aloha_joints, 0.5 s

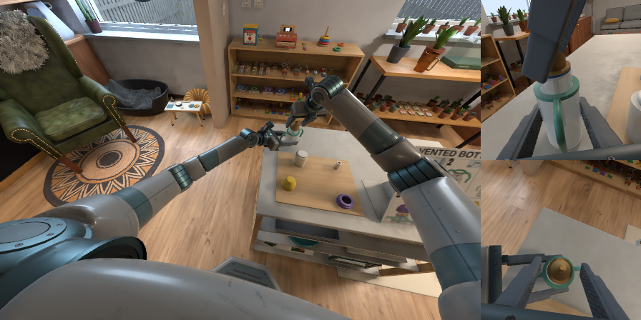R joints 67 21 -59 89 -132 87 34, 777 -78 146, 46 15 -87, 34 -94 1, 65. L joints 43 15 -50 79 -120 30 -20, 779 -80 53, 56 -75 -34, -80 -60 0, 59. Torso joints 683. Base. Camera 130 19 622, 61 16 -78, 25 -97 0
[0.744, 0.267, -0.879, 1.377, -2.099, 0.518, -0.356, 0.46, 1.166, 0.373, -1.027, 1.546, -2.296, 1.512, 0.601, 0.51, 0.683, 0.000, 0.000, 0.000]

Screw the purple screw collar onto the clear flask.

[0.744, 0.267, -0.879, 1.376, -2.098, 0.519, -0.355, 0.38, 1.188, 0.370, -1.019, 1.549, -2.280, 1.535, 0.602, 0.59, 0.683, 0.000, 0.000, 0.000]
